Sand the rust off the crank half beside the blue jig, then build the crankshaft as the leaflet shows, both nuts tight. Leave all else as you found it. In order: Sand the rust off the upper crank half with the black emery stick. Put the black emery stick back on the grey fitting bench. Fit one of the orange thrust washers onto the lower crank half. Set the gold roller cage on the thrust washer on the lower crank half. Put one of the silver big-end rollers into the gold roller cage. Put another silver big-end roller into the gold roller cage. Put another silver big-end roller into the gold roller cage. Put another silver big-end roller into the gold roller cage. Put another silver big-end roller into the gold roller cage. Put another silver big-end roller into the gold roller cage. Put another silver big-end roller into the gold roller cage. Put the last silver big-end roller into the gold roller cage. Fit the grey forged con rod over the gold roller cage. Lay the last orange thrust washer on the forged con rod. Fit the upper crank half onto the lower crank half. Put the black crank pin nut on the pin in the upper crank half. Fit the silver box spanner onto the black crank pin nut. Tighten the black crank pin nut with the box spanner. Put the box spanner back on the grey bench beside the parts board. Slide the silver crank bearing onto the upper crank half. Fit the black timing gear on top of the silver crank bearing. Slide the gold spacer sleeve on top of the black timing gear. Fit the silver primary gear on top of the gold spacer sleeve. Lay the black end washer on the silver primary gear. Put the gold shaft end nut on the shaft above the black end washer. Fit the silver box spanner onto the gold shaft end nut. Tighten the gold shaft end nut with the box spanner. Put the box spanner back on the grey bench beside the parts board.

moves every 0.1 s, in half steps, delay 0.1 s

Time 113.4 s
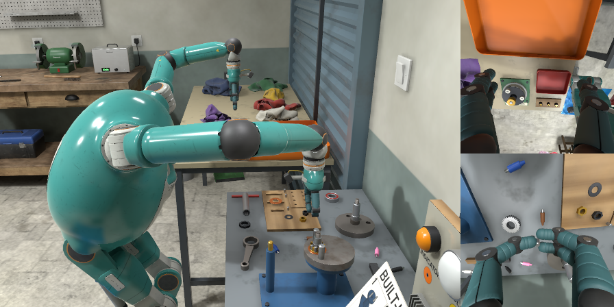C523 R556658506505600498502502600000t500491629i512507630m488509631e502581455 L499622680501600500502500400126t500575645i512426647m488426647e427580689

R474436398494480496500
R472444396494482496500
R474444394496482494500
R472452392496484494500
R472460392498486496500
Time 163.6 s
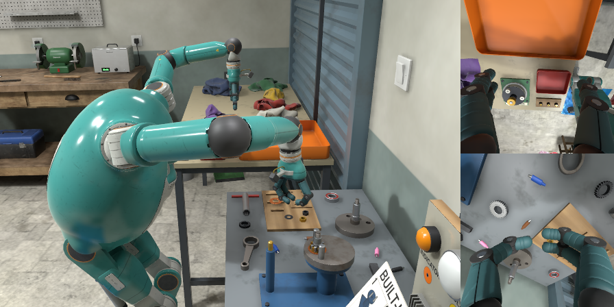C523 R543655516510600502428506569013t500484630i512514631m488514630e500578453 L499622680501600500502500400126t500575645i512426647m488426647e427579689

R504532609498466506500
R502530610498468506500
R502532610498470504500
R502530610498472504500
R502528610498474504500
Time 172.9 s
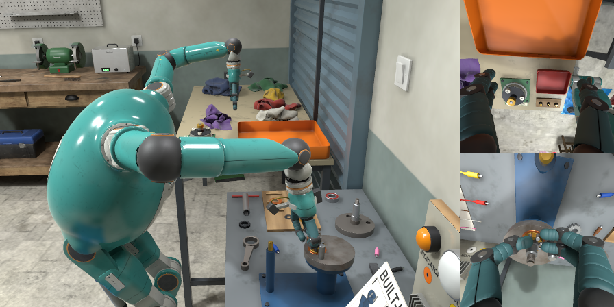C523 R545648456518598499479505598011t500485630i512513630m488514631e468578424 L499622680501600500502500400126t500575645i512426647m488426647e427579689

hold
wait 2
R494500500
R488498501
R482500501
R482504497
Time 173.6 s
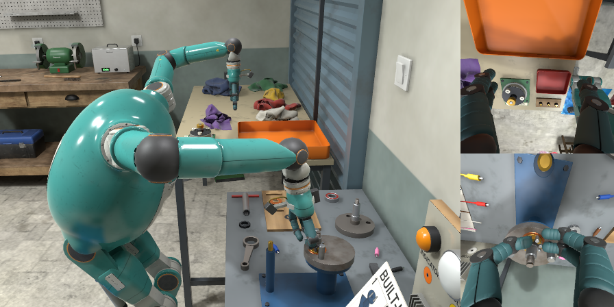C523 R543648457518598499479505598013t500484629i512514631m488514631e467578424 L499622680501600500502500400126t500575645i512426647m488426647e427579689

R485512491
R487516489
R495514490
R501510492
R504506494
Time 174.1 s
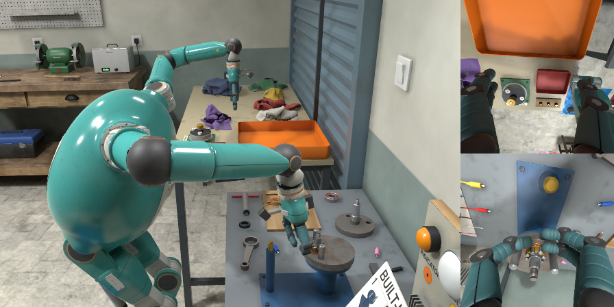C523 R540651454518598499479505598013t500484629i512514631m488514631e464578422 L499622680501600500502500400126t500575645i512426647m488426647e427579689

R506502496
R508500497
hold
R502500498
hold
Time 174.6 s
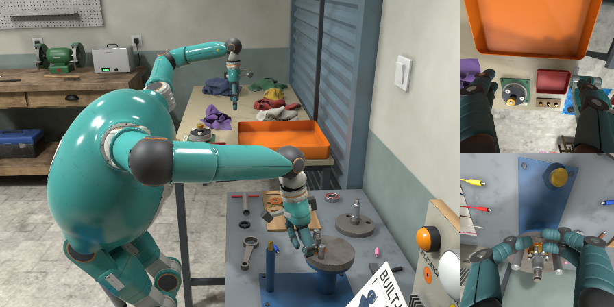C523 R541652453518598499479505598013t500484629i512514631m488514631e465579422 L499622680501600500502500400126t500575645i512426647m488426647e427579689

R498500502
R494498504
R493492508
R495488512
R499492510
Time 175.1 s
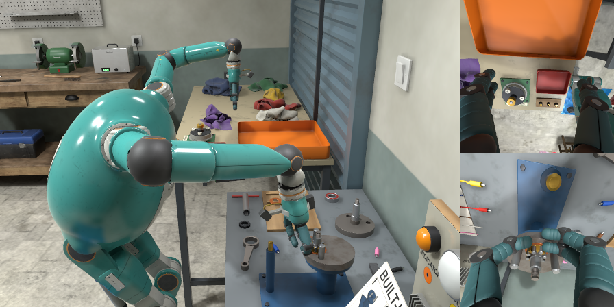C523 R540651455518598499479505598013t500484629i512514631m488514631e464579422 L499622680501600500502500400126t500575645i512426647m488426647e427579689

hold
hold
hold
R500504496
R501510492
R503510490
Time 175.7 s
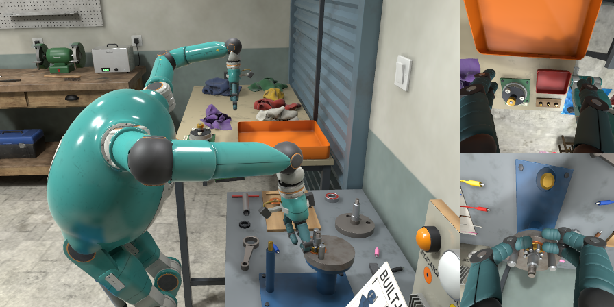C523 R540650455518598499479505598013t500484629i512514631m488514631e464578422 L499622680501600500502500400126t500575645i512426647m488426647e427579689

R505508492
R504504496
R504502498
R504500498
R504500498
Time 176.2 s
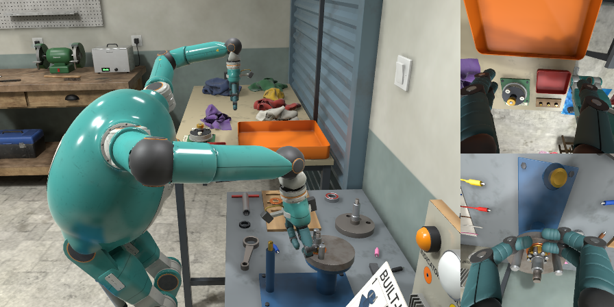C523 R541652454518598499479505598013t500484629i512514631m488514631e465579422 L499622680501600500502500400126t500575645i512426647m488426647e427579689

hold
hold
hold
hold
R498498500
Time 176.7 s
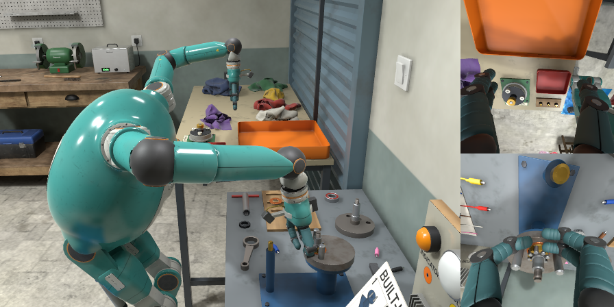C523 R542652453518598499479505598013t500484629i512514631m488514631e465579422 L499622680501600500502500400126t500575645i512426647m488426647e427579689

R496498502
R494494506
R493488508
R495480508
R499472508
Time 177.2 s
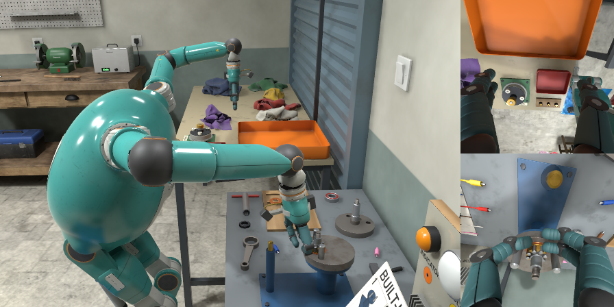C523 R541651454518598499479505598013t500484629i512514631m488514631e464579422 L499622680501600500502500400126t500575645i512426647m488426647e427579689

R505464508
R508462507e506486506
R504476504
R502492502
hold
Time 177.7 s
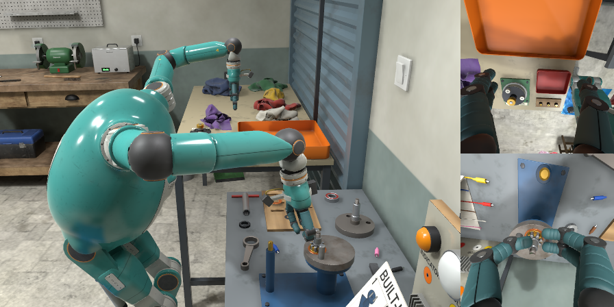C523 R541642456519598499479505598013t500484629i512514631m488514631e465576423 L499622680501600500502500400126t500575645i512426647m488426647e427579689

hold
R485514519500488502500t500496500i500504500m500504500
R467528538500474504500t500489501i500511500m500511500
R452540555500456506500m500510500
R445548564499442508500
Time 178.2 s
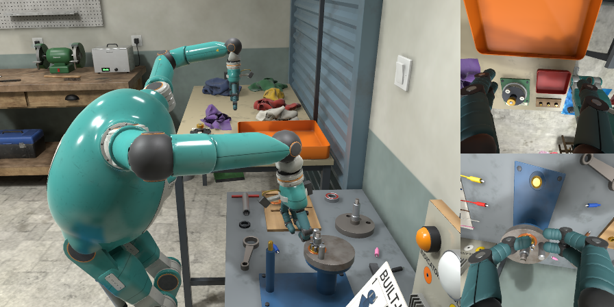C523 R538646460517599500470505595020t500481630i512518631m488518631e464577423 L499622680501600500502500400126t500575645i512426647m488426647e427579689

R443550566497436510500t500497500
R445548562495432510500t500499499
R447546562495432510500e529502514
R447546564495432510500
R445546568493434508500
